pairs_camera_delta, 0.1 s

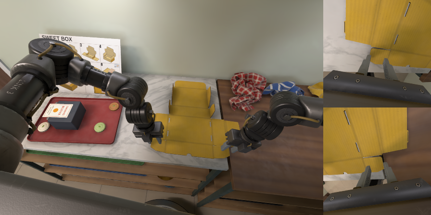R 281 174 660, -21 57 79, 97 22 10, 36. L -30 145 682, 21 61 76, 97 -4 -23, 36. Base. Head 11 53. Camera 671, 0 -60 -80

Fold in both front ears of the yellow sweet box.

R: position x=+16 y=+12 z=+13 rotation rx=+0.0 ry=+0.1 rz=+0.0 | L: position x=-16 y=+8 z=+14 rotation rx=+0.4 ry=-0.2 rz=+0.1 | base forward=+0 left=+0 turn_left=+0.0
